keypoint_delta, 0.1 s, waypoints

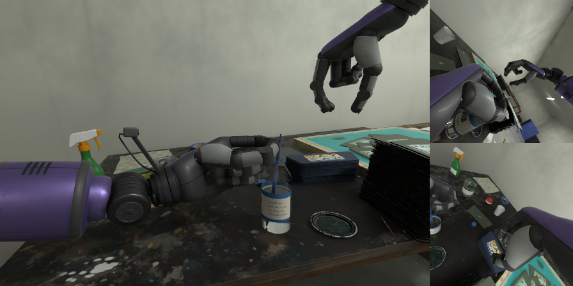R 352 73 616, 0 100 -1, -61 1 79, 50, tips 26 44 218, 41 120 220, 11 120 219, -17 70 116, -37 68 105. L 131 139 451, 93 -17 -32, -33 -1 -94, 0, tips 30 -74 196, 32 -94 197, 12 -79 110, -17 -75 98, -39 -73 89. Camera 338, -2 26 97, 100 6 0

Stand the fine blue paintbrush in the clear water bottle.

R500499500503501498497500505t500500500i500501500m500500500r500500500l500500500 L499501500501500500501500500t499505500i499496500m500500500r500500499l502500501
